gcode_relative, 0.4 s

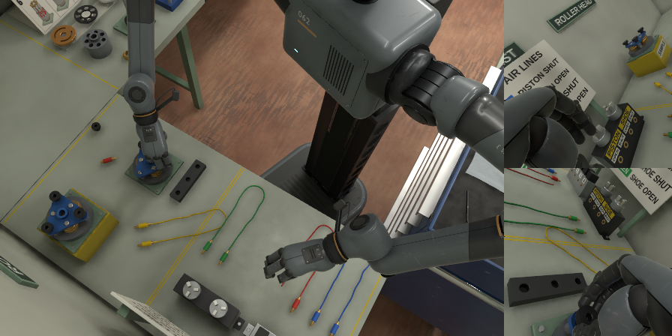R 488 -202 941, -1 1 -100, 47 88 0, 18, tips 17 30 123, 25 64 124, 6 65 123, -14 43 57. L 448 261 1071, 37 -9 -93, -84 39 -37, 36, tips 17 -21 124, 26 -73 125, 6 -73 125, -13 -40 67. Camera 598 357 2023, -24 -32 -92, -78 62 -1

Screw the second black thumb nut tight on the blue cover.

T1 G91 G1 X-0.7 Y0.1 Z-0.1 A0.0 B0.0 C-39.0 S2.9
T2 G91 G1 X0.3 Y0.1 Z0.4 A0.0 B0.0 C0.0 S35.2
